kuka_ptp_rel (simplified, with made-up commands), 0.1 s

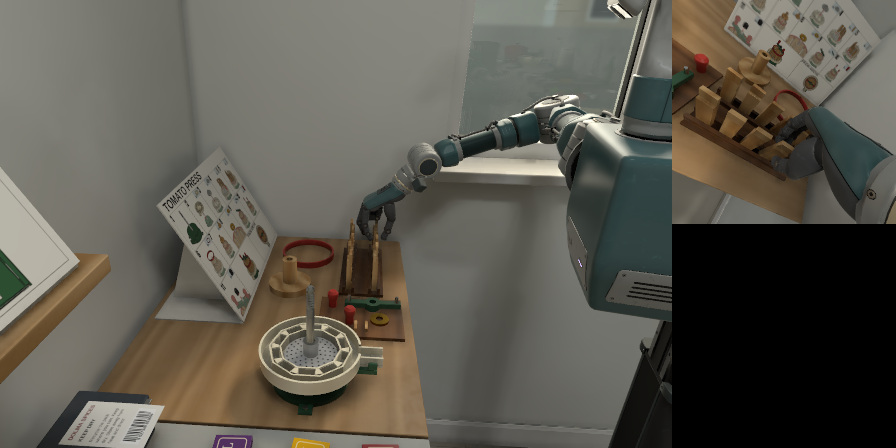R joints 102 92 -122 110 74 -35 13, 462 -394 88, 0 0 -100, 98 20 0, 20, tips 15 28 125, 23 61 126, 6 64 126, -10 40 66, -21 39 59. Torso joints 699. Base. Camera 292 682 609, 23 -88 -42, -97 -26 2

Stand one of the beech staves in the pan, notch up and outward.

GRIP(8.8)
SET_thumb({thumb_x 0.0, thumb_y 1.2, thumb_z 0.0})
SET_index({index_x 0.0, index_y -2.1, index_z 0.1})
SET_middle({middle_x 0.0, middle_y -1.6, middle_z -0.1})
